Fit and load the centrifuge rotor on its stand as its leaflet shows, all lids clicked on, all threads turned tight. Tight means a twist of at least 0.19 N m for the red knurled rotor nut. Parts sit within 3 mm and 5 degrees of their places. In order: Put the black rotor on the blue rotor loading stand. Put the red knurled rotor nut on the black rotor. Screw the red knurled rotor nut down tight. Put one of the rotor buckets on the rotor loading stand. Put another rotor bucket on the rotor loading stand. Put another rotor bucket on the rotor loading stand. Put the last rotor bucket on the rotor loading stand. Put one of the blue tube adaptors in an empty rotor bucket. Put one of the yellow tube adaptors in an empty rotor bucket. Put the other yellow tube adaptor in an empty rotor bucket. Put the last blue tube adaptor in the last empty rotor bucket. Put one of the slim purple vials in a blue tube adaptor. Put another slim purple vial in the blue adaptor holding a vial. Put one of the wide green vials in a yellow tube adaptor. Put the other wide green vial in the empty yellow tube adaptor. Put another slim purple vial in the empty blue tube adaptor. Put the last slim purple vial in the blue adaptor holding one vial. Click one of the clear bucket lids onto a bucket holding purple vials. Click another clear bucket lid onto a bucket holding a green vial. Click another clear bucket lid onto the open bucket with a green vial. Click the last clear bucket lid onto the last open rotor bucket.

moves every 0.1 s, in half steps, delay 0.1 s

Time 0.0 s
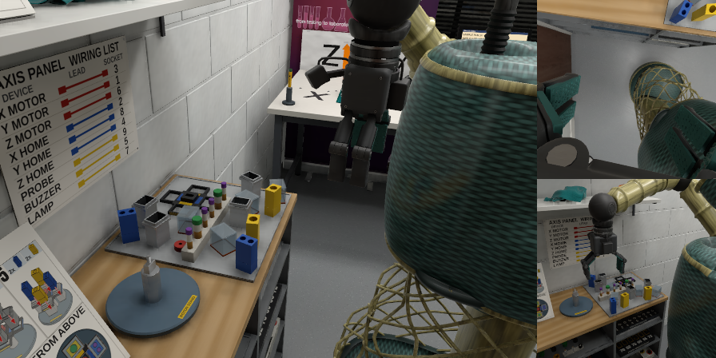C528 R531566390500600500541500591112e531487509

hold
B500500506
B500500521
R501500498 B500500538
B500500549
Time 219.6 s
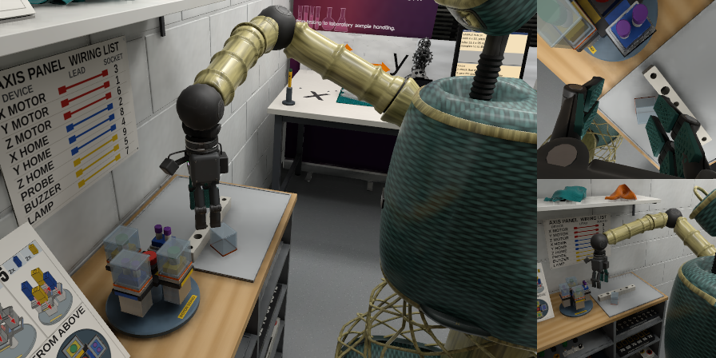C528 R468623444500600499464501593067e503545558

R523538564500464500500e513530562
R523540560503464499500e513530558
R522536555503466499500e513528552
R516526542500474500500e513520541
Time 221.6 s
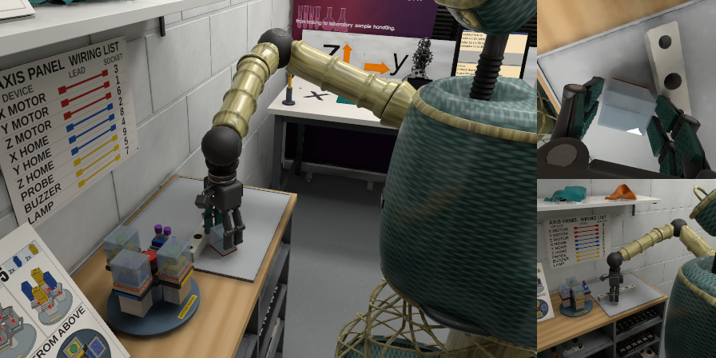C528 R474649461500600500435500576067e504561574

R500500500500500500479
hold
hold
hold
hold
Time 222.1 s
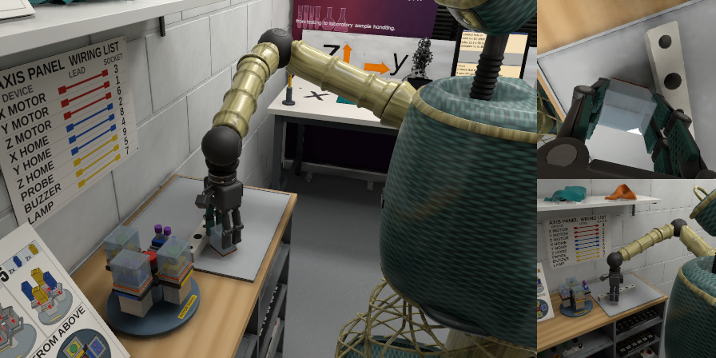C528 R474649461500600500435500576054e504561574

hold
R500500500500500500490
hold
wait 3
R500486500
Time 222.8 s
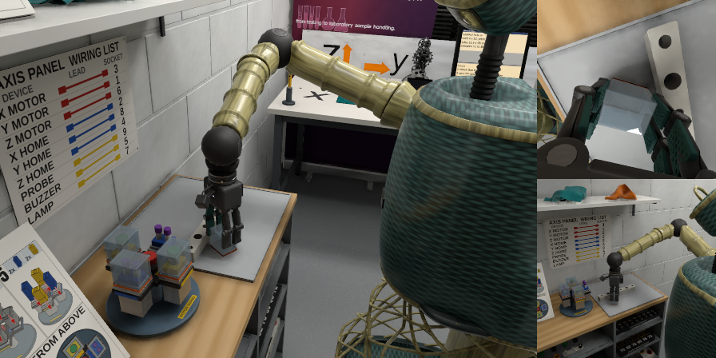C528 R474649461500600500435500576054e504561574

R499470497
R496452492500496500500e505480498
R490440486500492500500e503480491
R476432472500486500500e496476475
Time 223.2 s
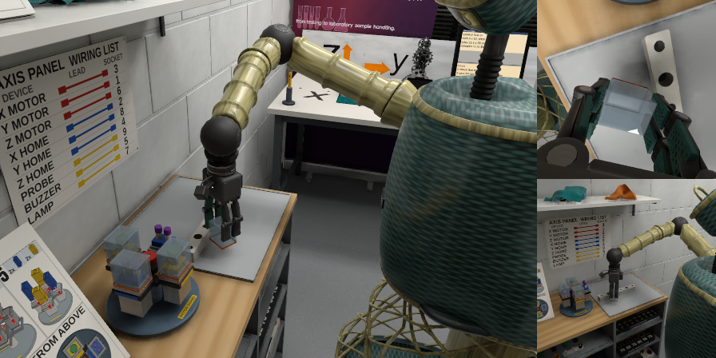C528 R473642460500600499433500574054e505558574

R465430457501480498500e488476457
R456430446500476500500e481482446
R452432444502472501500e481484442
R452432444500472500500e482482438
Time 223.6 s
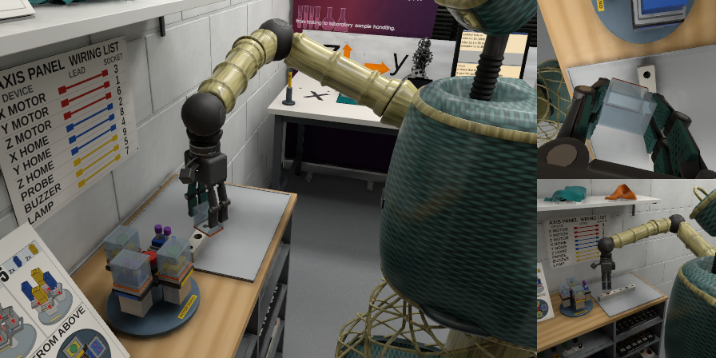C528 R464625449501600500421501561054e502553563

R452434440499472502500e482486438
R450436439499470502500e482488434
R450442439499470502500e481490429
R451454442499472502500e482496432
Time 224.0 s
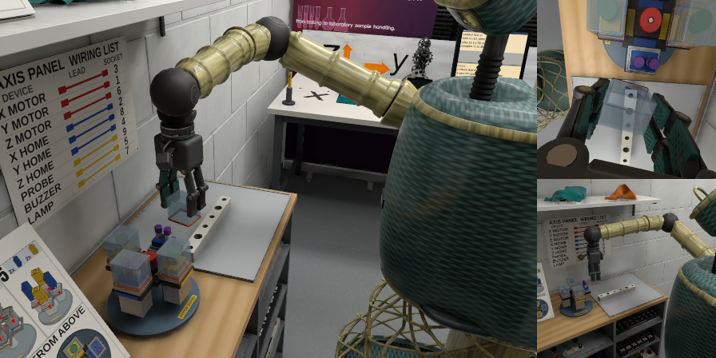C528 R454612438501600500410501544054e499551552

R456470446499474502500e483502436
R470498466499484502500e487508459
R488518487499494502500e492512486
R498518499
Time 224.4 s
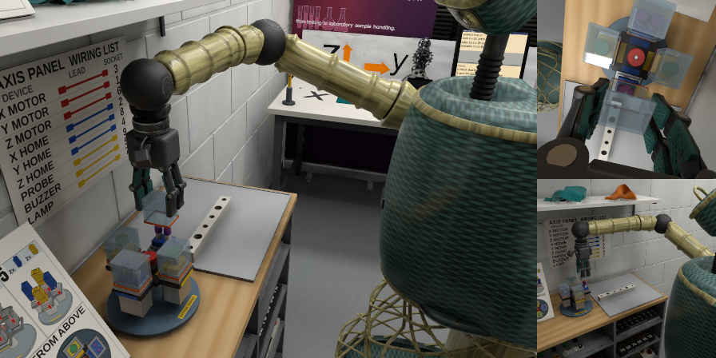C528 R446608428500600500405501530054e496551539

hold
hold
hold
R503518499502500501500
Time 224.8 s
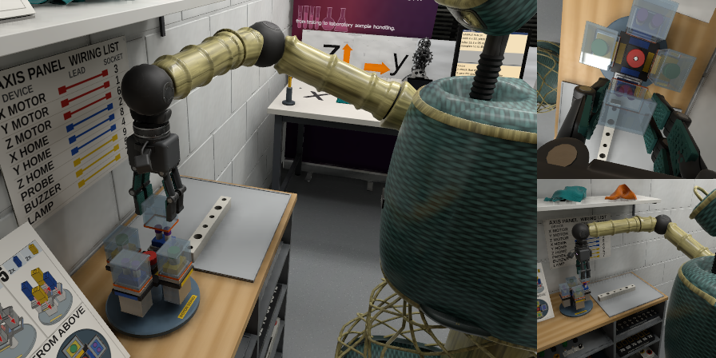C528 R446610429500600499405500530054e495552539

R503538499506500502500
R503546497508500503500e493514489
R501540496508500503500
R501530496506500502500
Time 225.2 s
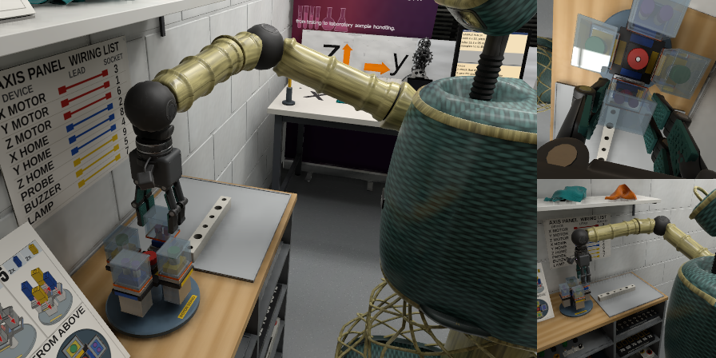C528 R447619428498600504405497530054e494554537

R504520495504500501500
R504514495
R501510498
R499506504
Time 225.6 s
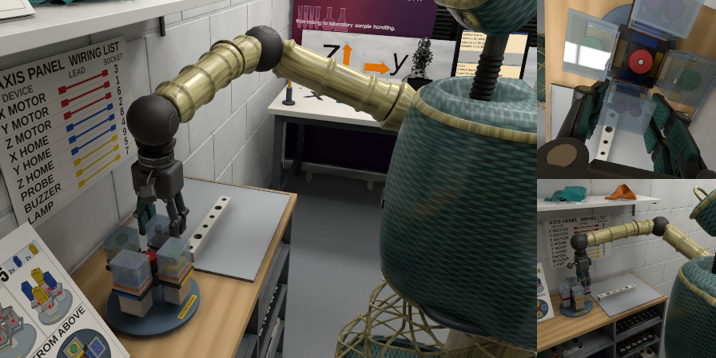C528 R447622427498600506405496529054e494555535

R498502506
R495500507
R495502507
R499504504
